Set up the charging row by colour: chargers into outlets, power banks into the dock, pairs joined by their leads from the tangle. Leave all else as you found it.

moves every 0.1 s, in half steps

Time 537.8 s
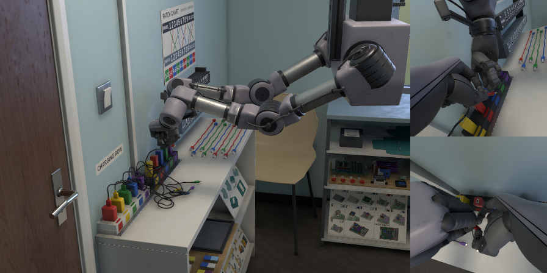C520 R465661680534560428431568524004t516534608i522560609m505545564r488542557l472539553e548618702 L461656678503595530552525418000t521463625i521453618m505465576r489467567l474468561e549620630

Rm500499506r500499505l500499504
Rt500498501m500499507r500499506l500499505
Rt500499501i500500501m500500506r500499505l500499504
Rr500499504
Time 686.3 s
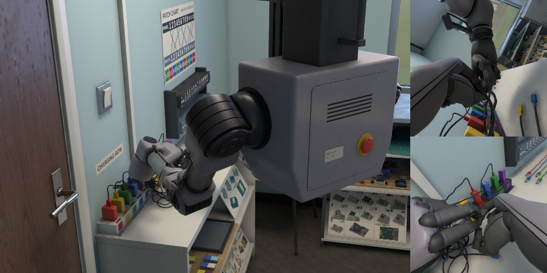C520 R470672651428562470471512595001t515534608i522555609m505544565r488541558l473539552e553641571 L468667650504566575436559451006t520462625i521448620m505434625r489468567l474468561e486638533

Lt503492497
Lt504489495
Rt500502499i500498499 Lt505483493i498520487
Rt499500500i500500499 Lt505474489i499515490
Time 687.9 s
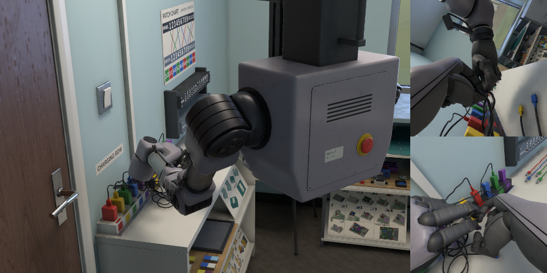C520 R470672651428562469471513595010t515529608i522564609m505544574r489540565l473538559e553641571 L468667650504566575436560452005t518461625i521448620m505434625r489468567l474468561e486638533

R514504503
R523504507 Lt505495498
R537502510 Lt508492496
R550500516 Lt510488494i499516491
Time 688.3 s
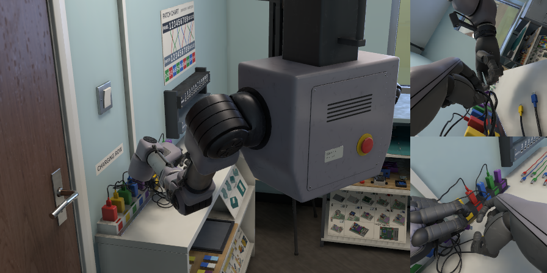C520 R476673652428562470471513595010t515529608i522564609m505544574r489540566l473538559e556643572 L468667650504566575436560452009t522467626i521452618m505434625r489468567l474468561e486638533

R545500515 Lt509478490i499512493
R523500507 Lt505470487
Lt499464484
hold
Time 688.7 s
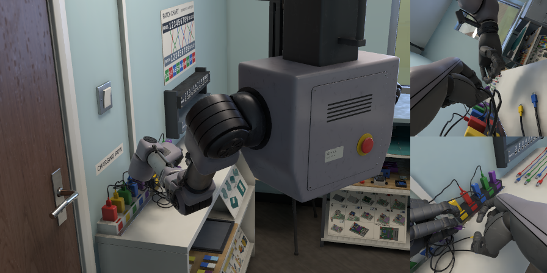C520 R480673654428562469471513595010t515529608i522564609m505544574r489540566l473538559e560644573 L468667650504566575436560452004t530461624i521449620m505434625r489468567l474468561e486638533

hold
Lt496471486i499516491
hold
hold
Li499517491
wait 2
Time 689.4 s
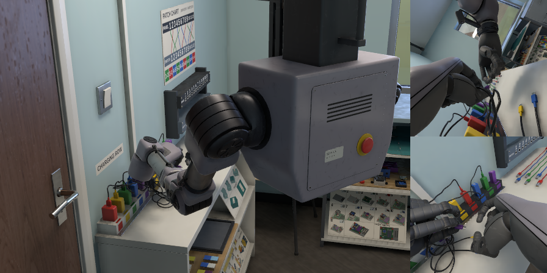C520 R480673654428562469471513595010t515529608i522564609m505544574r489540566l473538559e560644573 L468667650504566575436560452004t529460624i521448620m505434625r489468567l474468561e486638533

R496494500495492489500
R488490500492486479500
R483486503490484476500
R484488501488484474500
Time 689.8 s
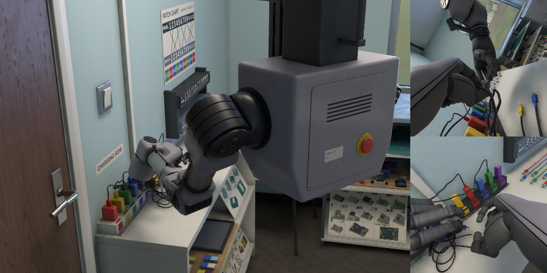C520 R478671654440569459464523591010t515529608i522564609m505544574r489540566l473538559e556639578 L468667650504566575436560452004t529460624i521448620m505434625r489468567l474468561e486638533

R487488499488484474500
R486488500488484474500
R486488500490484473500
R485490498491484475500
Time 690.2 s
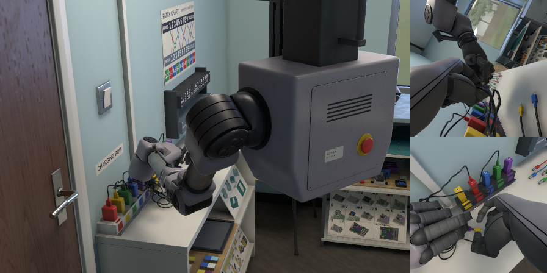C520 R476669653460575448460537584010t515529608i522564609m505544574r489540566l473538559e549627586 L468667650504566575436560452004t529460624i521448620m505434625r489468567l474468561e486638533

R483500492494490483500
R482510486
R484516482
R489514486
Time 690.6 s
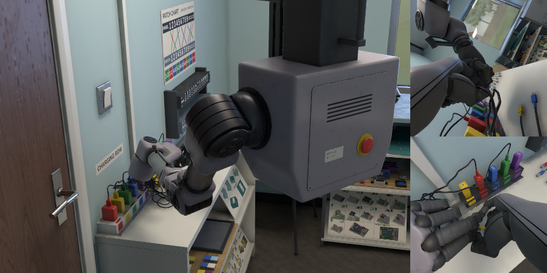C520 R473671650465576445459541582010t515529608i522564609m505544574r489540566l473538559e544621588 L468667649504566575436559452004t529460624i521448620m505434625r489468567l474468561e486638533

R494506494
R497502499
hold
hold
Rt500501500i500499500
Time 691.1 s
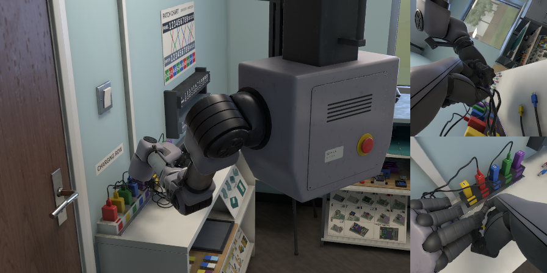C520 R472672650465576445459540582010t515529608i522564609m505544574r489540566l473538559e544621587 L468667650504566575436560452004t529460624i521448620m505434625r489468567l474468561e486638533

Rt500505500i499496500
hold
Ri499495500
Rt500502500i499495500
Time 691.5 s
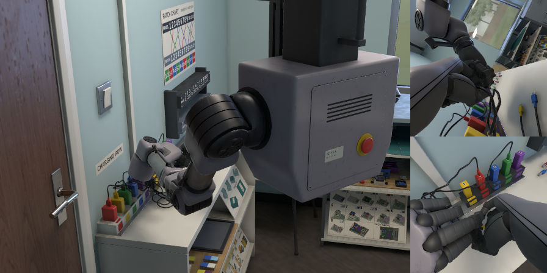C520 R472672650465576445459540582002t515534608i522558609m505544574r489540566l473538559e544621587 L468667650504566575436560452004t529460624i521448620m505434625r489468567l474468561e486638533

Rt500502500i499495500
Rt500503500i500501500
Rt501500499i500499499
Rt501502498i500496497m500500498r500500497l500500498
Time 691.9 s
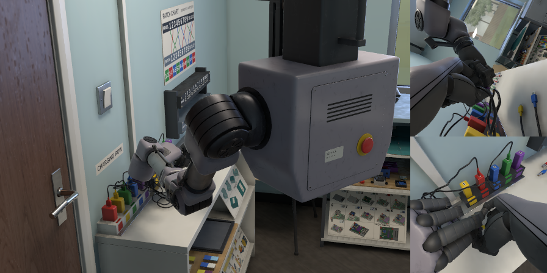C520 R472672650465576445459540582001t516535608i522558609m505544574r489540566l473538559e544621587 L468667650504566575436560452004t529460624i521448620m505434625r489468567l474468561e486638533

Rm500500497
Rt500503499i499495498m500500497r500500497l500500497
Rm500500497r500500497 L500500500
Rm500500497l500500498
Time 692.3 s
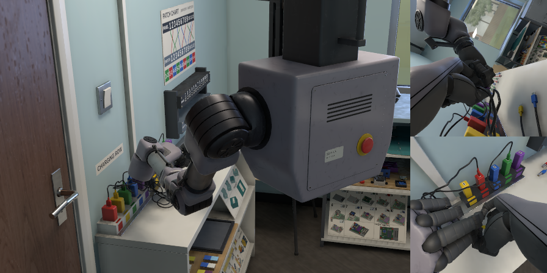C520 R472672650465576445459540582000t515535608i522556609m505544570r489540562l473538556e544621587 L468667649504566575436560452004t529460624i521448620m505434625r489468567l474468561e486638533

Rt501504499m500500497r500500497l500500498
Rm500500497r500500497l500500498
Ri500495498m500500497l500501498 Lt493490496i500499501
Rm500500497r500501498l500501498 Lt490517499i501487501
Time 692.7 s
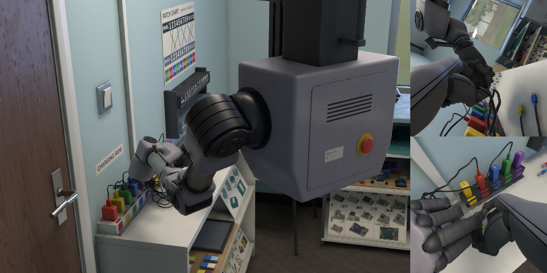C520 R472672650465576445459540582000t515535608i522556609m505544566r489540558l473538553e544621587 L468667649504566575436560452006t527460624i521445622m505434625r489468567l474468561e486638533

Rm500500497r500501498l500501498 Lt490521497i501489499
Lt493517496i501489498
Rt501505498m500501498r500501499l500501499 Lt497508500i501491502
Lt499497503i500498504
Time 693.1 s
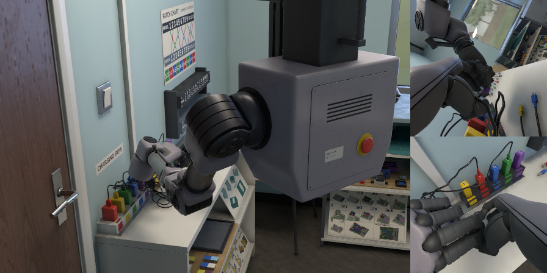C520 R472672650465576445459540582000t516535608i522555609m505544563r488542557l472539551e544621587 L468667650504566575436560452031t518478621i523431622m505434625r489468567l474468561e486638533

Lt500494504i500503503
Li499503502
Lt500496501
Li500500501
hold
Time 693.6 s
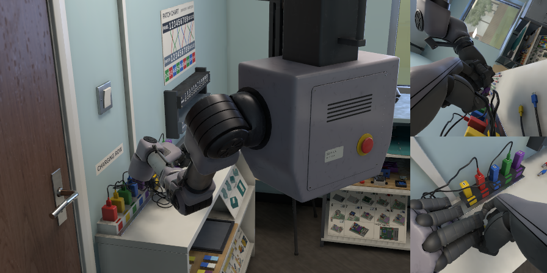C520 R472672650465576445459540582000t516536608i522555610m505545562r488542556l472540551e544621587 L468667650504566575436560452023t518472625i522434625m505434625r489468567l474468561e486638533

hold
L497498492
L495494484
L492490476
L489488471
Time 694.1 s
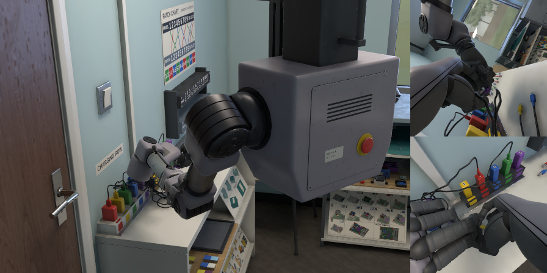C520 R472672650465576445459540582000t516536608i522555610m505545562r488542556l472540551e544621587 L467666647504566575436559451023t518471625i522434625m505434625r489468567l474468561e487640530

L489488467
L488486465
L490488469
L492490476
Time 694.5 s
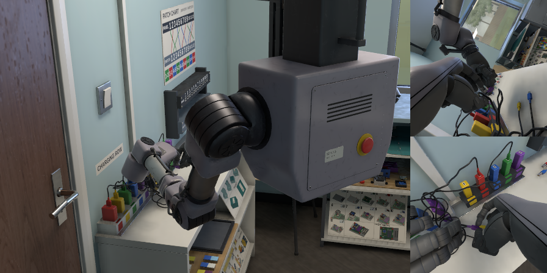C520 R472672650465576445459540582000t516536608i522555610m505545562r488542556l472540551e544621587 L465663640504566575436559451023t518471625i522434625m505434625r489468567l474468561e488644525

L497494488
L498498497
hold
hold
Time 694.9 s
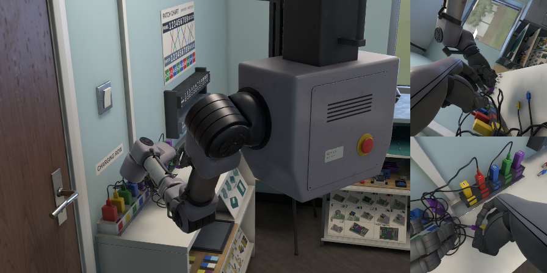C520 R472672650465576445459540582000t516536608i522555610m505545562r488542556l472540551e544621587 L464662638504566575436560452023t518471625i522434625m505434625r489468567l474468561e488645524

R504500491 L499496494
R508500483 L499492487
R513502473 L498490482
R517502470 L497490483
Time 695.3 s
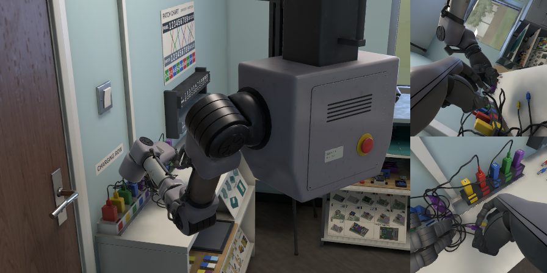C520 R474672646465576445460540582000t516536608i522555610m505545562r488542557l472540551e545626584 L464661636504566575436559451023t518471625i522434625m505434625r489468567l474468561e488646522

R521500470 L497488483
R521498473 L498490485
R513500483
R505500492 L499498498
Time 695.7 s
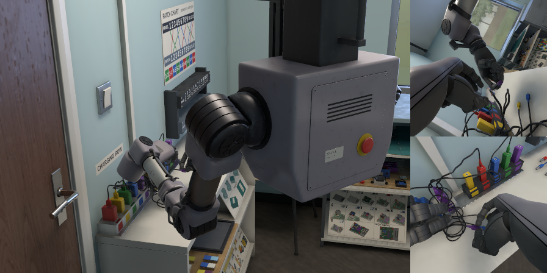C520 R478672641465576445460540582000t516536608i522555610m505545562r488542557l472540551e547633578 L464659633504566575436559451023t518471625i522434625m505434625r489468567l474468561e488648520

hold
hold
hold
B500499500
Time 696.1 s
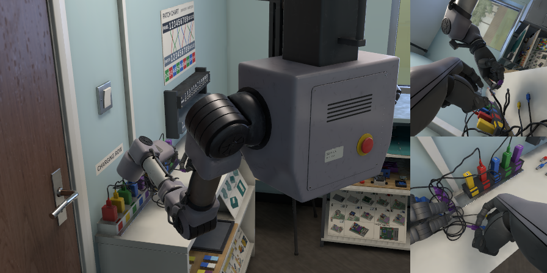C520 R478672641465576445459540582000t516536608i522555610m505545562r488542557l472540551e547633578 L463659633504566575436560452023t518471625i522434625m505434625r489468567l474468561e488648520

B503493502
B508482505
Rt500504499i500495497r500501499l500501499 B514469508
B519457511
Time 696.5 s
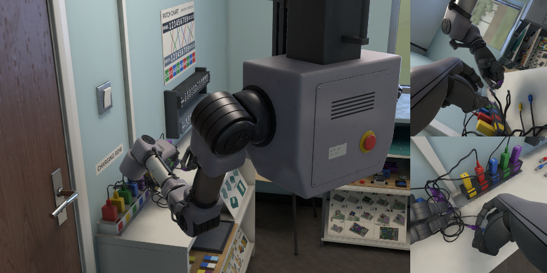C520 R480672645466576445458541581000t515536608i522555610m505545562r488542556l472540551e550633584 L465659637503566575436559451023t518471625i522434625m505434625r489468567l474468561e492648525

B522448514
B524444515
B525442516
B524445515
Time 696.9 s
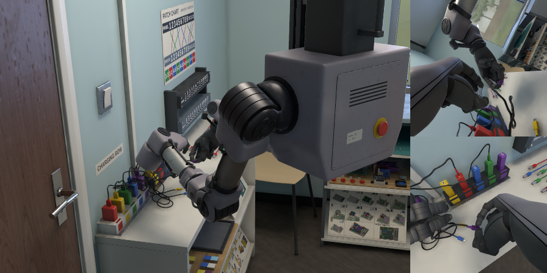C520 R488672663468576443455540580000t515536608i522555610m505545562r488543556l472541550e560633604 L474659655500566575439560448023t518471625i522434625m505434625r489468567l474468561e505648543

R498500501 B521450514
B517460511
B512471508
B506485504
